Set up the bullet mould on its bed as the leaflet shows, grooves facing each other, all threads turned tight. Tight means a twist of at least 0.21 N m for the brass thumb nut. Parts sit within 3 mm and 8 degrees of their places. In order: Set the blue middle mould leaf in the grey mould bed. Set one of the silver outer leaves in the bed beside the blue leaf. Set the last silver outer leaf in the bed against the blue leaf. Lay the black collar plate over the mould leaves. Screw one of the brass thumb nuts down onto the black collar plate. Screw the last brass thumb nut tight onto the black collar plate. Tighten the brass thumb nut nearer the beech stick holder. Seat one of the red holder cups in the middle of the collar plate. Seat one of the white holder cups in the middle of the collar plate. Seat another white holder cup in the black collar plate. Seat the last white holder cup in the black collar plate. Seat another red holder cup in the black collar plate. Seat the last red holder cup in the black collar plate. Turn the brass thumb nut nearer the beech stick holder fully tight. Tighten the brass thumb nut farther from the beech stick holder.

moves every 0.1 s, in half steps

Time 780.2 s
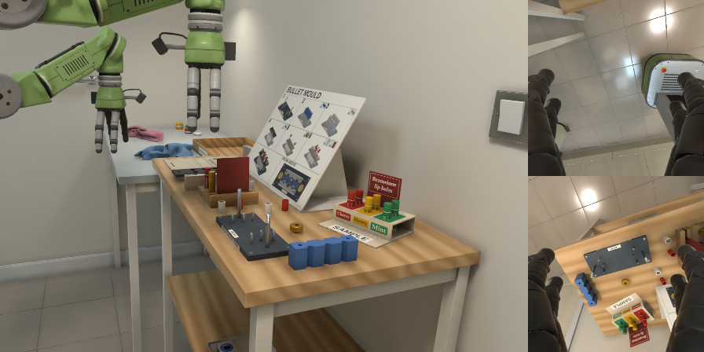C516 R475530448500600500491500600126t518426647i518574647m482574647r482426647e412485406 L402562541500600500509500400126t518574647i518426647m482426647r482574647e356527485

R497498496 L497498496
R497494496 L499494497
R495482497e502486501 L498482499e503486504
R495470497e500472500 L496468498e504470502
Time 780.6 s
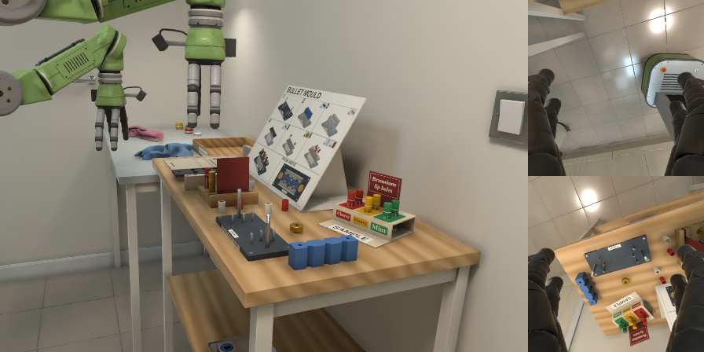C516 R475528448500600500491500600126t518426647i518574647m482574647r482426647e412483406 L402560541500600500509500400126t518574647i518426647m482426647r482574647e356526485

R496456495e502458501 L496454498e502458501
R496448495e502450501 L497448496e504452502
R496446495e502448501 L497446496e504450502
R497450496e502452501 L497450496e504454502
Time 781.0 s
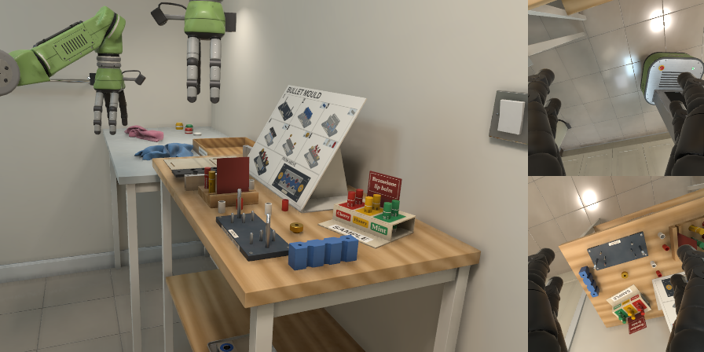C516 R475517448500600500491500600126t518426647i518574647m482574647r482426647e412473406 L402549541500600500509500400126t518574647i518426647m482426647r482574647e356515485

R497456496e502456501 L498454499e504458502
R496458498e502458501 L499456497e503460504
R495458497e502458501 L499456497e502460501
R496458495e502460501 L497458496e502462501
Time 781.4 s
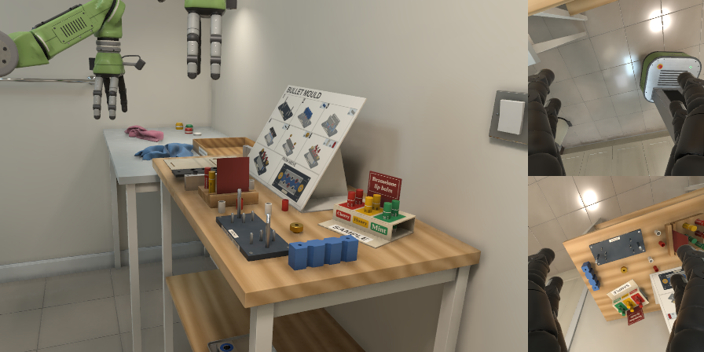C516 R475509448500600500491500600126t518426647i518574647m482574647r482426647e412464406 L402541541500600500509500400126t518574647i518426647m482426647r482574647e356506485

R496462495e502462501 L496462498e502464501
R496464495e502464501 L496464498e504466502
R497470496e502470501 L499470497e502472501
R497484496e504484502 L499484497e502484501
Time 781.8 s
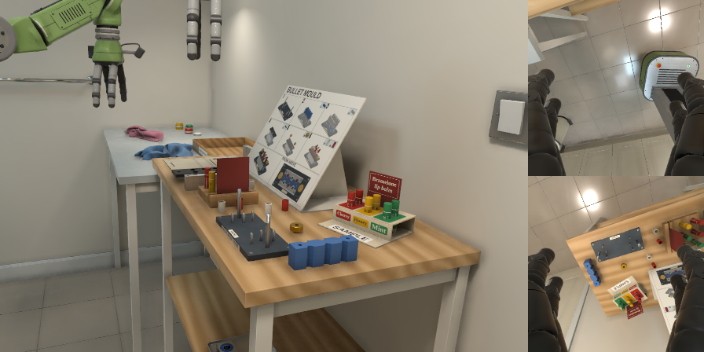C516 R475501448500600500491500600126t518426647i518574647m482574647r482426647e412456406 L402533541500600500509500400126t518574647i518426647m482426647r482574647e356498485

Re502496501 Le502496501
Re501500503 Le502500501
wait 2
L496498498
hold
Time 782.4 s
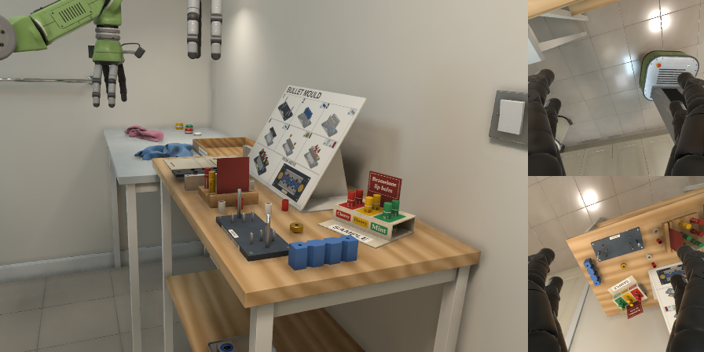C516 R475501448500600500491500600126t518426647i518574647m482574647r482426647e412456406 L402533541500600500509500400126t518574647i518426647m482426647r482574647e356498485

hold
hold
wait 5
R492504480500504500500 L511500488500504500500t500498500i500502500m500502500r500498500
R491512461500508500500e495540479 L528500477500508500500t500493500i500507500m500507500r500493500e509500500
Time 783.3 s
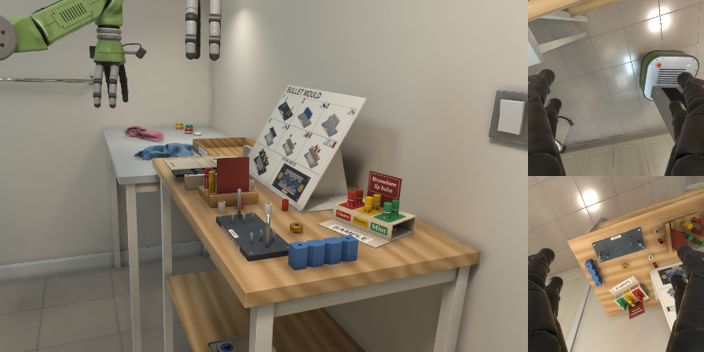C516 R474502446500600500493500600126t518426647i518574647m482574647r482426647e411456405 L404534540500600500507500400126t518573647i518427647m482427647r482573647e357498485

R490526434500512500500 L551502459501516498500t500488500i500512500m500512500r500488500
R490534408500518500500 L570504445501522498500t500489500i500511500m500511500r500489500
R486542390500522500500 L583506429500526500500t500491500i500511500m500511500r500489500
R483546382499522502500 L587508417500528500500t500494500i500511500m500511500r500489500
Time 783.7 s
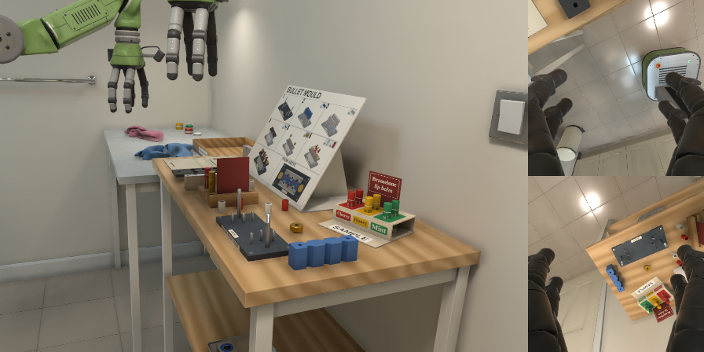C516 R472510426501600500507499600126t518426647i518574647m482574647r482426647e407470394 L420535527499600500490500401102t518559647i518441647m482441647r482559647e362499483

R484546381499524502500 L584508411501530498500t500495500i500511500m500511500r500489500
R484546381499524502500 L578508408501530498500t500495500i500511500m500511500r500489500
R484546381499524502500e470538437 L571508404499530497500t500494499i500511497m500511497r500489497
R484546381499524502500 L566508397498530499500t500493499i500511493m500511493r500489493
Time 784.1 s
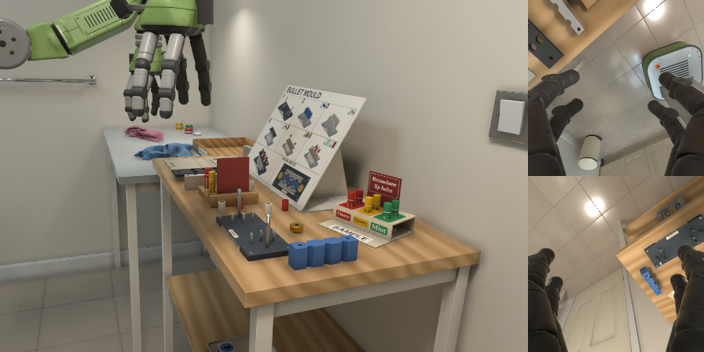C516 R469520401501600501524499597126t518426647i518574647m482574647r482426647e400481380 L437538507499600500468500405081t518552647i518455646m482455646r482545646e370501477

R484548381499524502500 L560508392498530499500t500492500i500512488m500512488r500488488
R486548382497524501500 L554508390501530498500t500491497i500513486m500513486r500488486
R486548382497524501500 L547510387501530498500t500491494i500511490m500511490r500489490
R486546382499524502500e480530453 L540508383498530499500t500491491i500504495m500504495r500496495
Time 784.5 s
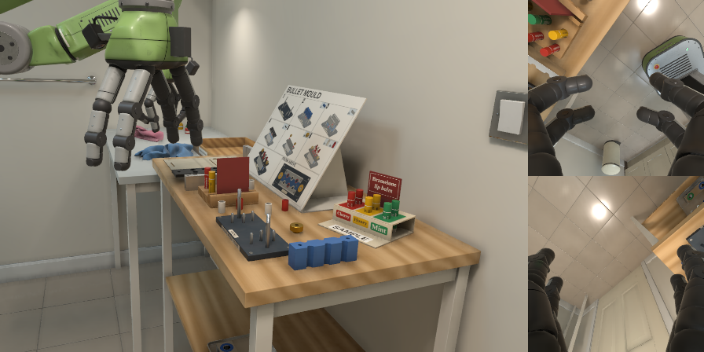C516 R466530376500600501541499591126t518426647i518574647m482574647r482426647e393490368 L449540483499600501447501415055t518541642i518470631m482470631r482530631e377503469

R485546383500524500500 L529508382498530499500t500490489i500503499m500503499r500497499
R485544383498524499500 L520508382499530497500t500488490
R485544388497524501500 L514510380498530499500t500490498i500507498m500507498r500493498e509504457
R486542395499522502500 L510508379498528499500t500504504i500501500m500501500r500499500
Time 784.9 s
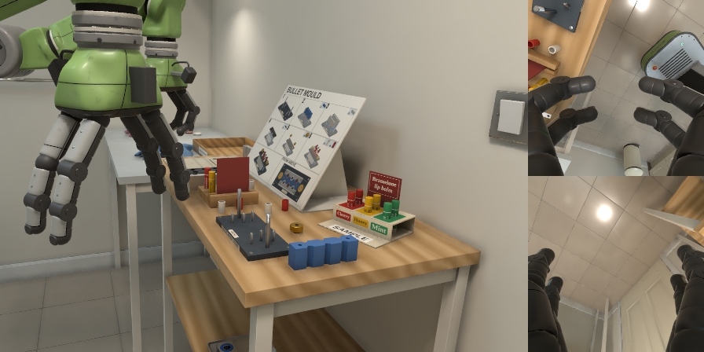C516 R464540351500600500557500582126t518426647i518574647m482574647r482426647e389497359 L453542457500600501430500429038t518528634i518474630m482474630r482526630e380505460

R488538408500518500500 L509508378498528499500t500503500
R489530426498516499500 L508510379498530499500t500500496
R492518448498512499500 L507510381498530499500
R495510468498506499500 L508508382498530499500t500496497i500499500m500499500
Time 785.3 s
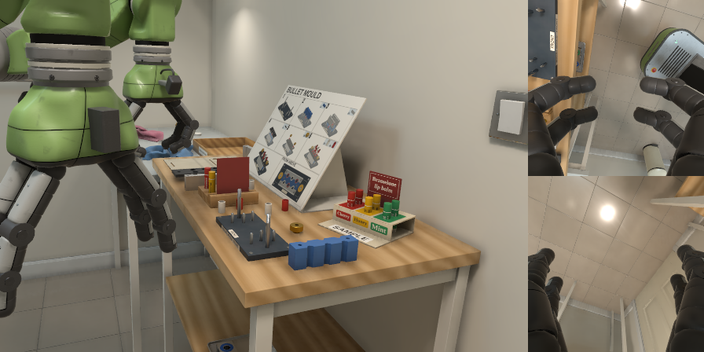C516 R462546336500600501565499576126t518426647i518574647m482574647r482426647e388502352 L455545430500600501416501446041t518530631i518473631m482473631r482528631e383506449

R496504486 L508508387498528499500t500497499i500507497m500507497r500492497e524492451
L507508393498526499500t500499500i500499500m500499500r500501500
L504506407498524499500r500501500
L504504425498520499500r500504501
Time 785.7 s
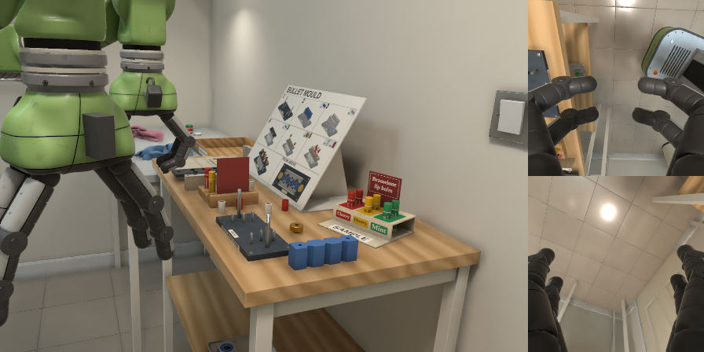C516 R462547335500600500566500576126t518426647i518574647m482574647r482426647e388502352 L457546407500600501407500463039t518528631i518473630m482473630r482527630e388504438

R498498504500502500500 L502502449498514499500
L500502470498508499500
L498500487t500500499
hold
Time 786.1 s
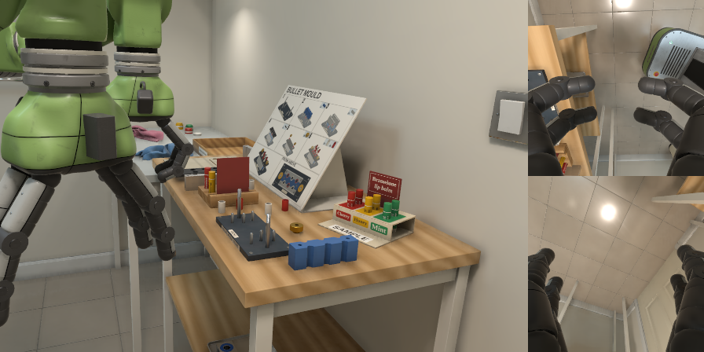C516 R462547335500600500566500575126t518426647i518574647m482574647r482426647e388502352 L458547401500600501405500468040t518528631i518472631m482472631r482528630e390503434

hold
L498498504498500499500
hold
hold
hold
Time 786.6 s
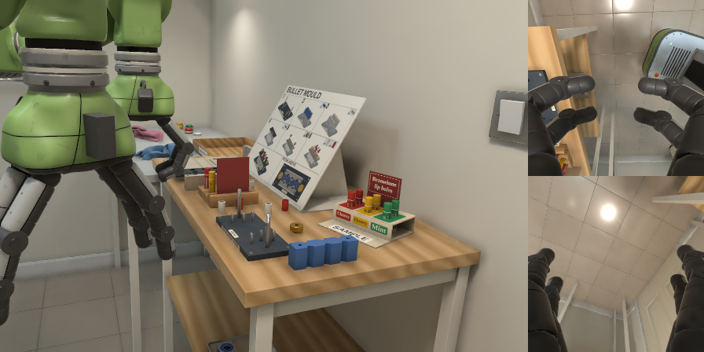C516 R462547335500600500566500575126t518426647i518574647m482574647r482426647e388502352 L458547401500600500405500468040t518528630i518472631m482472631r482528630e390503434

hold
R494496503 L495498504
L495496504
hold
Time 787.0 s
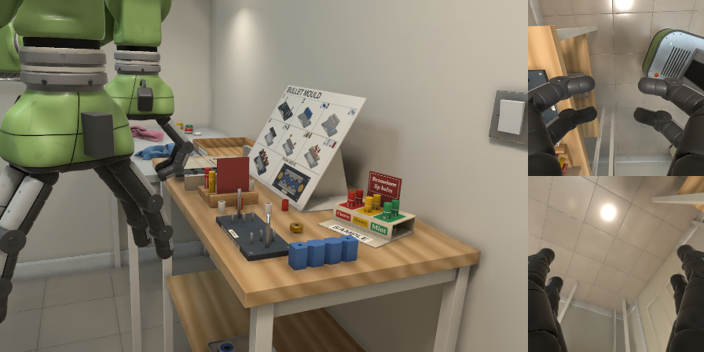C516 R462547335500600500566500575126t518426647i518574647m482574647r482426647e388502352 L458547401500600500405500468040t518528630i518472631m482472631r482528630e390503434

hold
hold
B502501499
B507505497
B514511494
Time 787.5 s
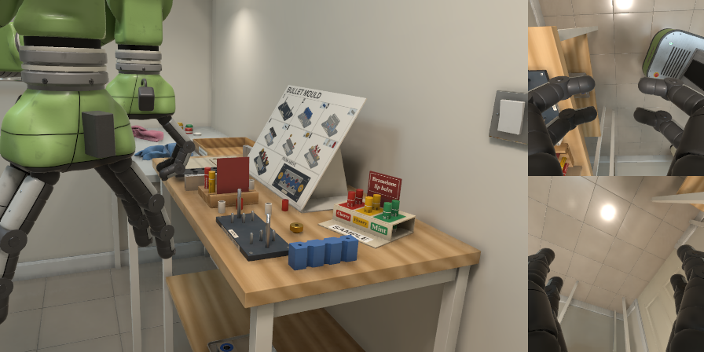C516 R462547335500600501566499575126t518426647i518574647m482574647r482426647e389502352 L458547401500600500405500469040t518528630i518472631m482472631r482528630e391503435

B522518490
R504498509 B529523487
B535528485
B540532483
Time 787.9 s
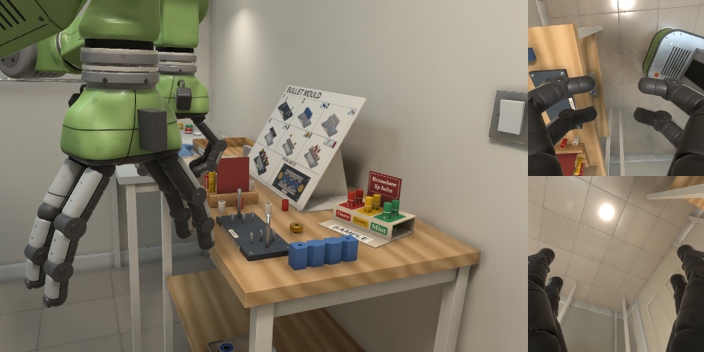C516 R470546341500600500569500572126t518426647i518574647m482574647r482426647e398502360 L469547407500600500404500472040t518528630i518472631m482472631r482528630e403503443

B545535480
L496498500 B548537479
B551539478
B552540477
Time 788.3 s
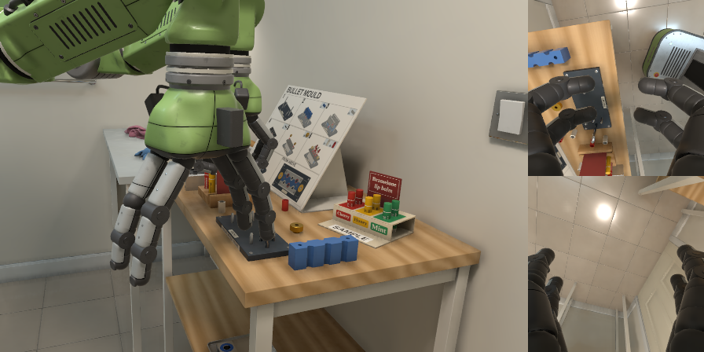C516 R487547350500600500574500567126t518426647i518574647m482574647r482426647e414502373 L491547416500600500402500479040t518528630i518472631m482472631r482528630e424503455

B552540477
B551540478
B550538478
B546535479
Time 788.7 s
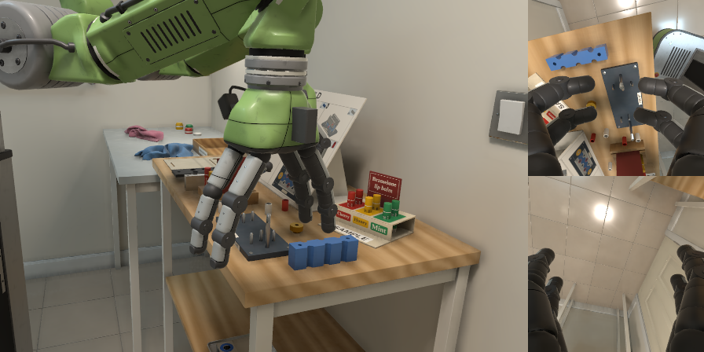C516 R504547358500600500579500562126t518426647i518574647m482574647r482426647e432502386 L512547424500600500401500486040t518528630i518472631m482472631r482528630e448503466

B542533481
B537529484
B531525486
B525519489
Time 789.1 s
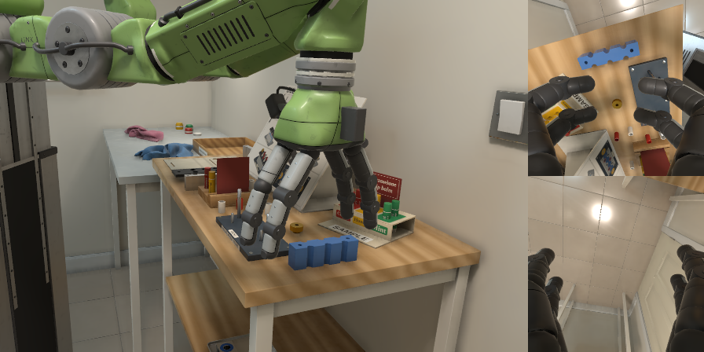C516 R516547362500600500581500558126t518426647i518574647m482574647r482426647e446502394 L527547428500600500400500491040t518528630i518472631m482472631r482528630e466503474

B518514492
B510508496
hold
hold
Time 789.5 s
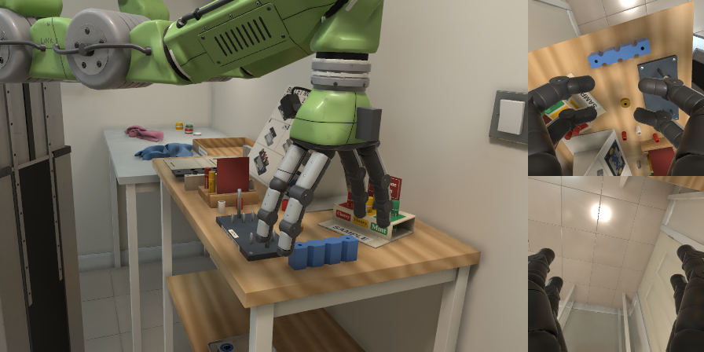C516 R519547363500600500582500557126t518426647i518574647m482574647r482426647e450502397 L531547429500600500400500492040t518528630i518472631m482472631r482528630e472503476

hold
hold
hold
hold
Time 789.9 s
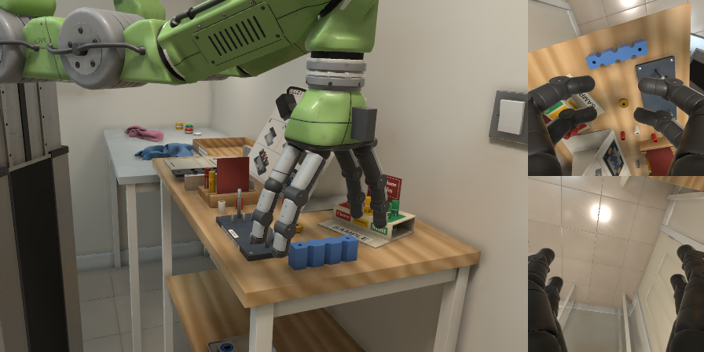C516 R518547363500600500582500557126t518426647i518574647m482574647r482426647e451502396 L530547428500600500400500492040t518528630i518472631m482472631r482528630e472503476

hold
hold
hold
L494504500500512500500
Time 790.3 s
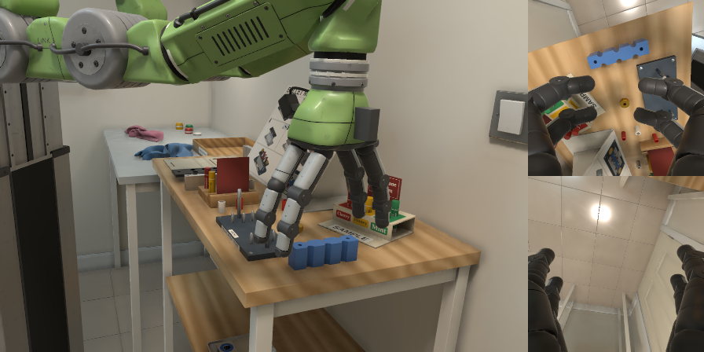C516 R518547363500600500582500557126t518426647i518574647m482574647r482426647e451502396 L530547429500600500400500493040t518528630i518472631m482472631r482528630e472503476

L496514499500526500500
L499530498500546500500
L497540495500566500500
L496548493500580500500
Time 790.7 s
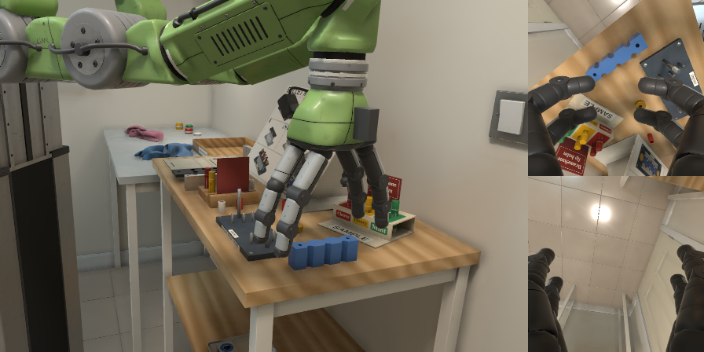C516 R518547363500600500582500557126t518426647i518574647m482574647r482426647e451502396 L530554427500600501405500532040t518528630i518472631m482472631r482528630e471505476

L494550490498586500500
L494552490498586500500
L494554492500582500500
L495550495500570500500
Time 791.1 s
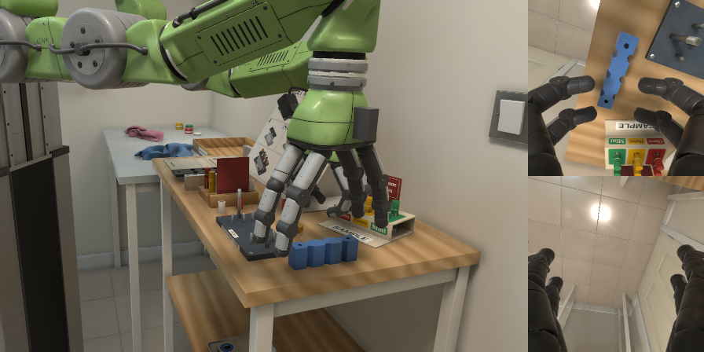C516 R518547363500600500582500557126t518426647i518574647m482574647r482426647e451502396 L529566425500600501442499581040t518528630i518472631m482472631r482528630e471508475

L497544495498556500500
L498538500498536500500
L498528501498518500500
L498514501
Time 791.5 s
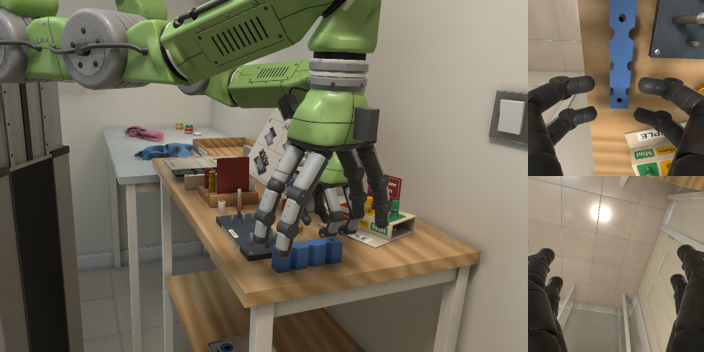C516 R518547363500600500582500557126t518426647i518574647m482574647r482426647e451502396 L529573424499600500462500593040t518528630i518472631m482472631r482528630e471510475

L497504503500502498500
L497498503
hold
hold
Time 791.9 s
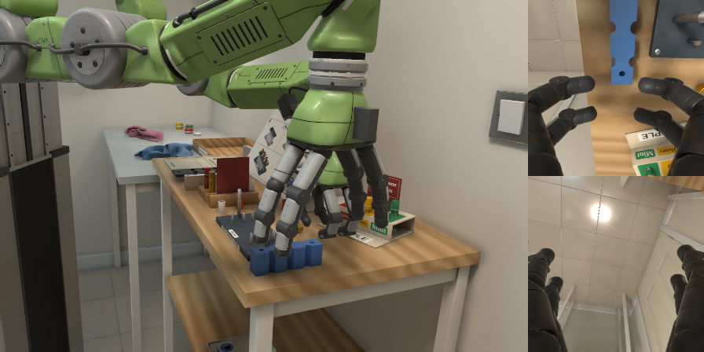C516 R518547363500600500582500557126t518426647i518574647m482574647r482426647e451502396 L529574424500600500463500593040t518528630i518472631m482472631r482528630e470510475

hold
L489488501e498488500
L480478499500498500500
L469466494498496500500
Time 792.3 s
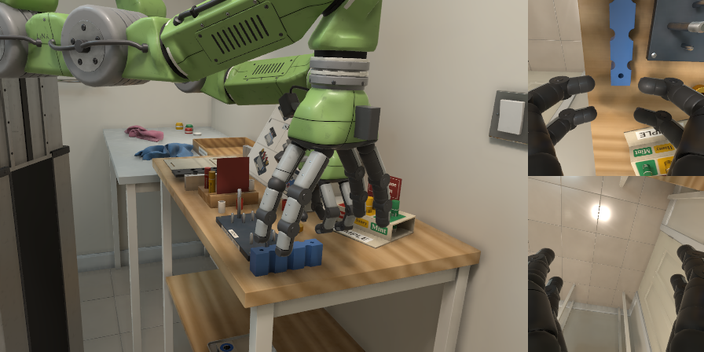C516 R518547363500600500582500557126t518426647i518574647m482574647r482426647e451501397 L526571423500600500462500593040t518528630i518472631m482472631r482528630e469509475

L460464494500496500500
L464468495
L472484497500498500500
L484502498
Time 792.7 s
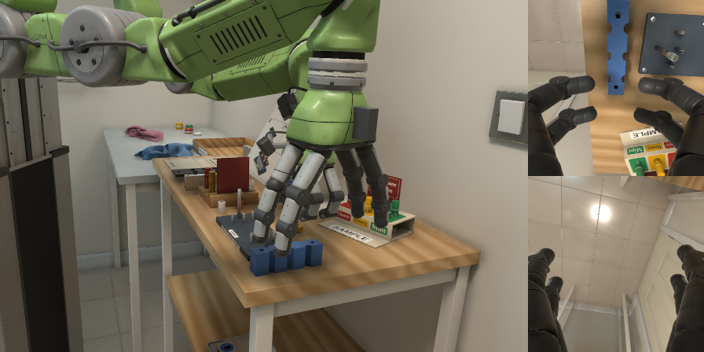C516 R518547363500600500582500557126t518426647i518574647m482574647r482426647e451501397 L520566422501600500461500592040t518528630i518472631m482472631r482528630e464510476

L492512500
L498508501
hold
hold
hold
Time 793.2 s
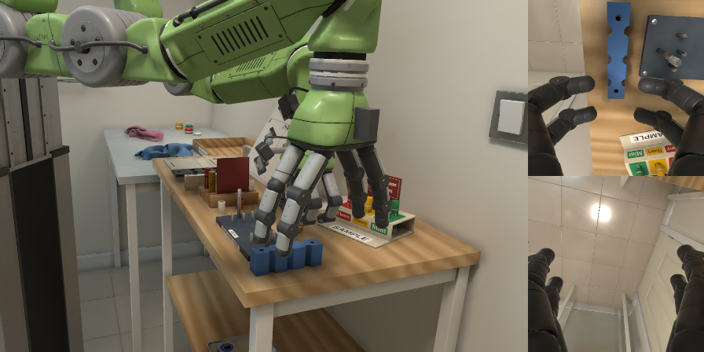C516 R518547363500600500582500557126t518426647i518574647m482574647r482426647e451502397 L519568422500600500460500592040t518528630i518472631m482472631r482528630e464511476

L495514503
L496530501
L498542501
L498548501
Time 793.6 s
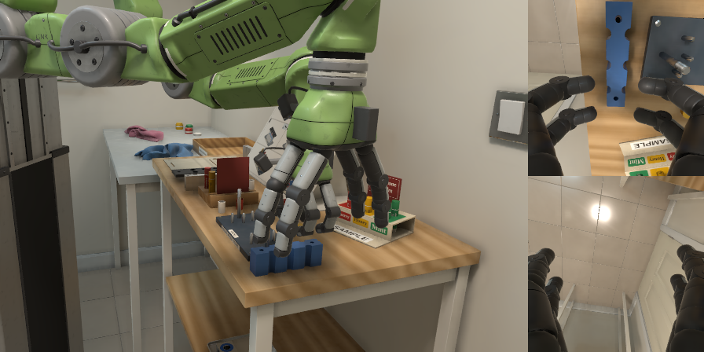C516 R518547363500600500582500557126t518426647i518574647m482574647r482426647e451502397 L519572422500600500460500592040t518528630i518472631m482472631r482528630e464513476

L495546503
L495536503t500497500i500503500m500503500r500498500
L497526503t500491500i500508500m500508500r500492500
L498518501t500493500i500506500m500506500r500494500
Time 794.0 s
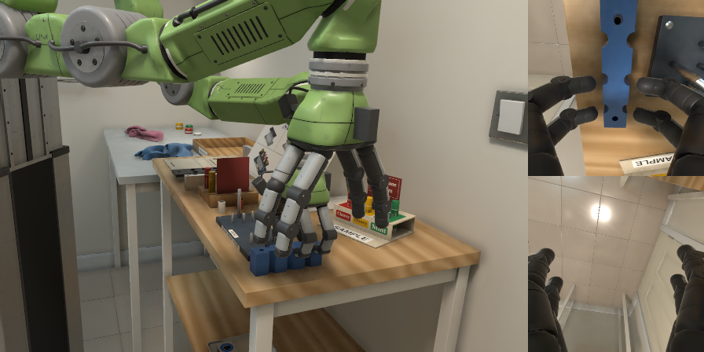C516 R518547363500600500582500557126t518426647i518574647m482574647r482426647e451502397 L518582422500600500461500592035t518525630i518474631m482474631r482526630e463516476

L500510502t500497499i500507498m500507498r500493498
Lt500503500i500502500m500502500r500499500
Lt500500501i500505500m500505500r500496500
Lt500498501r500501501
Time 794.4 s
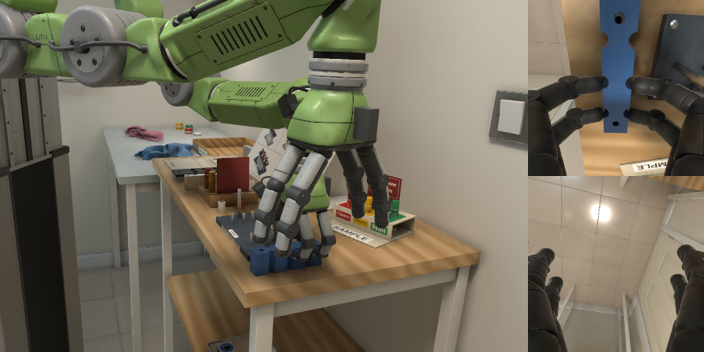C516 R518547363500600500582500557126t518426647i518574647m482574647r482426647e451502397 L519584422500600500460500592027t518523630i518480630m482480630r482521630e464516476

L497498503t500495500i500504500m500504500
Lt500495500i500499500m500499500
Lt500497498i500506497m500506497r500493497
Lt500491495i500515492m500515492r500483492
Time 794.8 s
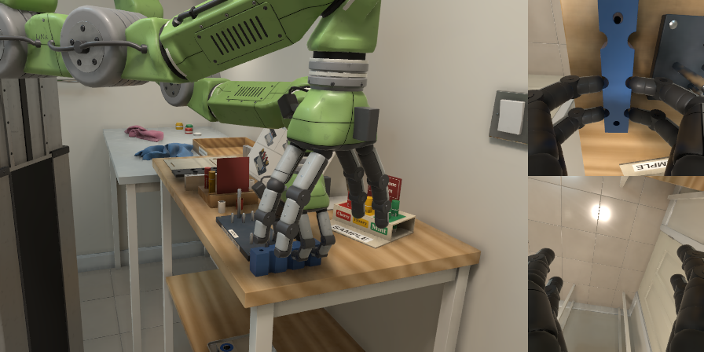C516 R518547363500600500582500557126t518426647i518574647m482574647r482426647e451501397 L519584422500600500460500592023t518519631i518481631m482481631r482521630e463516476

Lt500486491i500524485m500523486r500477487
Lt500487493i500522487m500521488r500479489
Lt500488493i500520488m500519489r500481490
L497484503t500489494i500519490m500518490r500482491
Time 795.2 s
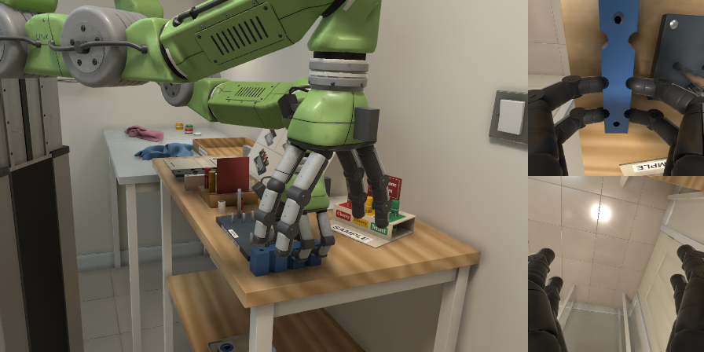C516 R518547363500600500582500557126t518426647i518574647m482574647r482426647e451502397 L519584422500600500460500592020t518519630i518482630m482483630r482519630e463516476

L497466503500502500500t500490494i500518490r500483491
L498438510500512500500i500517491m500516491r500484492
L493414519500526500500t500491495i500516491m500515492r500485493
L492414525500532502500i500515492m500515493
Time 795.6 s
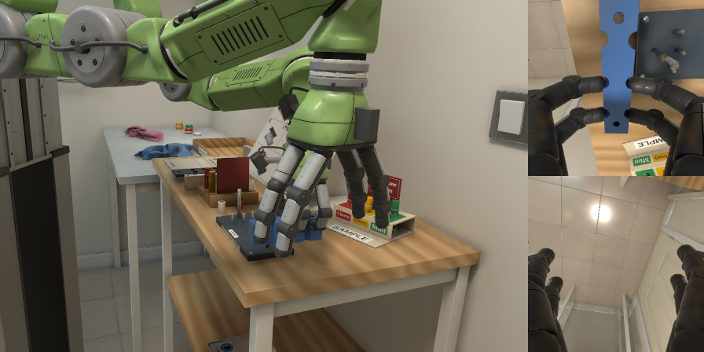C516 R518547363500600500582500557126t518426647i518574647m482574647r482426647e451501397 L518570424501600500473500596020t518519630i518483630m482483630r482519630e462514478

L491426527500532502500t500492495m500514493r500486494
L492450525500532500500
L492472525502534500500r500487494
L489488534502546500500i500514492
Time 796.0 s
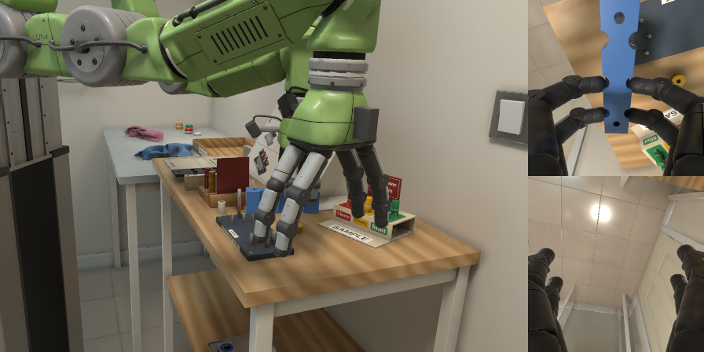C516 R518547363500600500582500557126t518426647i518574647m482574647r482426647e451501397 L516561429500600500498500600021t518519630i518483630m482483630r482519630e460511481

L486496548500564500500
L481502559500580502500t500492496i500514493m500513494
L477508564501590502500
L479516567502592500500
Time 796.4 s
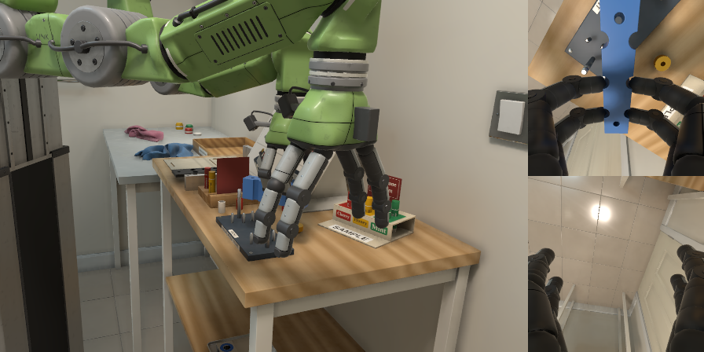C516 R518547363500600500582500557126t518426647i518574647m482574647r482426647e451501397 L513563442500600500556500583021t518519630i518483630m482483630r482519630e454512490

L480520563502588500500
L482518553502576500500
L485514542500562500500
L490510530500542500500
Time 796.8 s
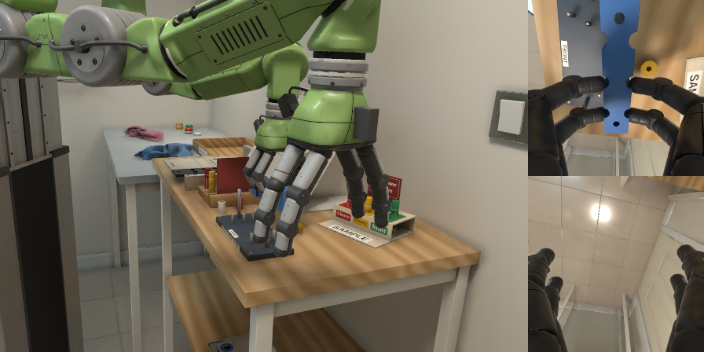C516 R518547363500600500582500557126t518426647i518574647m482574647r482426647e451501396 L509567452500600499590500544021t518519630i518483630m482483630r482519630e448513498

Re502502499 L493508519502524500500e492488508
L496506509502510500500e498490501
Le500496500
hold
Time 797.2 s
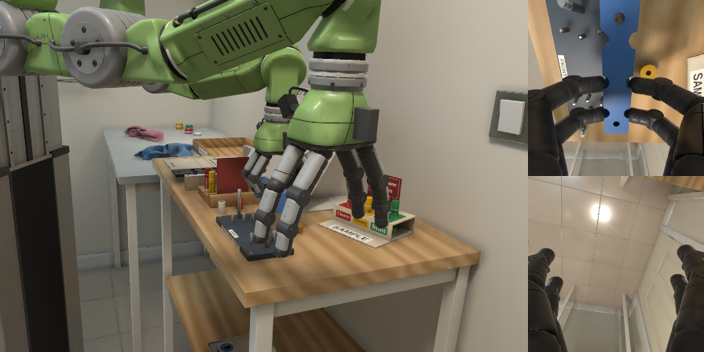C516 R518547363500600500582500557126t518426647i518574647m482574647r482426647e451502396 L509569454500600500593500537021t518519630i518483630m482483630r482519630e446512499

hold
L488500489502500500500
L478504474502502500500
L466508464502502500500
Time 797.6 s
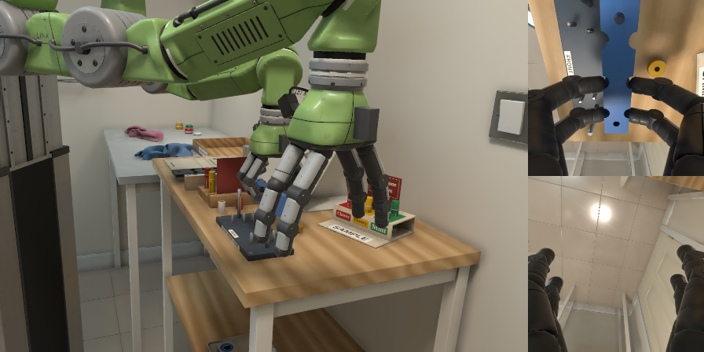C516 R518547363500600500582500557126t518426647i518574647m482574647r482426647e451502396 L506569450500600501593500537021t518519630i518483630m482483630r482519630e446512498

L459514465502500500500
L465518476
L474518489
L486510497
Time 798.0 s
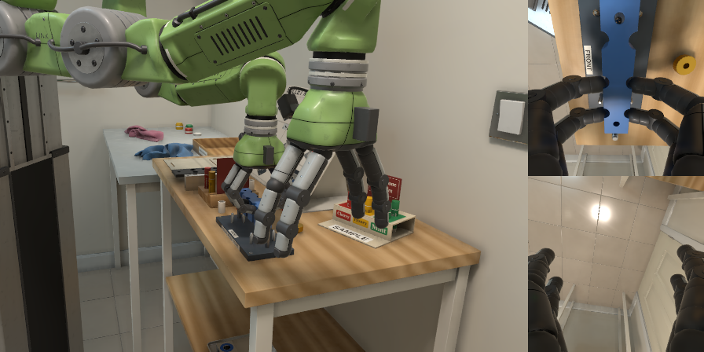C516 R518547363500600500582500557126t518426647i518574647m482574647r482426647e451502396 L500573445500600502593500537021t518519630i518483630m482483630r482519630e444514497

R499498504
hold
hold
Li500513493r500488495
L497500503
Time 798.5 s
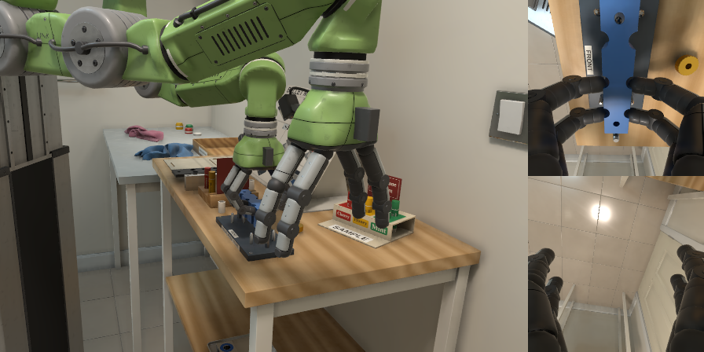C516 R518547363500600500582500557126t518426647i518574647m482574647r482426647e451502396 L500574445499600502593500537021t518519630i518483630m482483630r482519630e444515497

L497506503
L498508501
L500508502
L498508501
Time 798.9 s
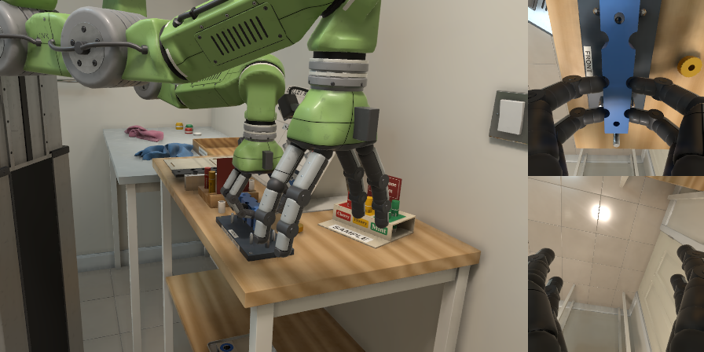C516 R518547363500600500582500557126t518426647i518574647m482574647r482426647e451502396 L500576445499600502593500537021t518519630i518483630m482483630r482519630e444515497

L498508501
L498508501
L497508503
L497508503m500512495
